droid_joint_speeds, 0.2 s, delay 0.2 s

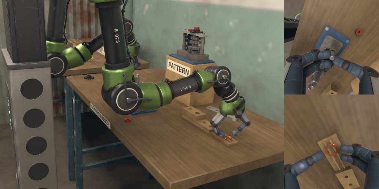R joints 2 0 100 -13 -63 -160, 531 -258 24, 0 0 -100, -94 34 1, 34, tips 0 -26 129, 12 25 130, -12 25 130. L joints 5 -17 137 -11 -86 -162, 370 262 136, -6 -5 -100, 90 42 -8, 1, tips 0 11 129, 12 -10 130, -12 -6 130. Torso joints 704. Base. Camera -230 -1048 529, 43 84 -32, 90 -44 3

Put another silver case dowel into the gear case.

[0.00, 0.00, -0.04, -0.01, 0.04, 0.01, 0.73, 0.000, 0.000, 0.000, 0.000, 0.000, 0.000, 0.000, 0.000, 0.000, 0.00, -0.03, -0.06, 0.00, 0.09, 0.02, 1.00, 0.000, 0.000, 0.000, 0.000, 0.000, 0.000, 0.000, 0.000, 0.000, 0.000, 0.000, 0.000, 0.00]
